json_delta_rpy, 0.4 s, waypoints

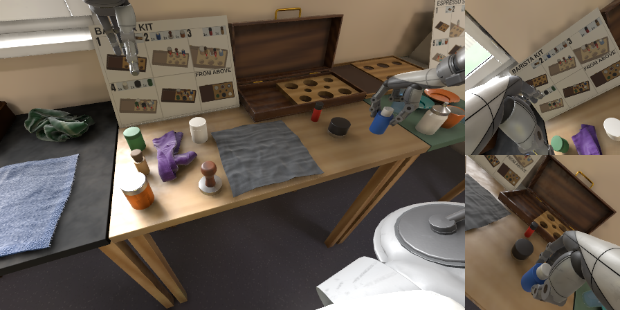R 379 -624 98, 0 0 -100, 100 0 0, 31, tips 15 26 134, 26 74 136, 6 72 135, -11 47 60. L 644 -52 256, 0 0 -100, -100 0 0, 104, tips 9 10 133, 25 -112 135, 6 -113 135, -11 -113 131. Base. Head -26 44. Camera 127 -39 426, 64 -31 -70, -44 -90 0

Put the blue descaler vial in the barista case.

{"right": {"position": {"x": 7.2, "y": 4.9, "z": 58.4}, "rotation": {"roll": 0.1, "pitch": -0.1, "yaw": 0.0}, "grip": 0.15, "thumb": {"thumb_x": 0.9, "thumb_y": 19.7, "thumb_z": -4.9}, "index": {"index_x": -1.2, "index_y": -10.1, "index_z": -2.2}, "middle": {"middle_x": -0.5, "middle_y": -9.0, "middle_z": -3.1}, "ring": {"ring_x": 0.0, "ring_y": -0.8, "ring_z": 0.6}}, "left": {"position": {"x": 0.0, "y": -0.1, "z": 0.0}, "rotation": {"roll": 0.0, "pitch": -0.1, "yaw": 0.0}}}
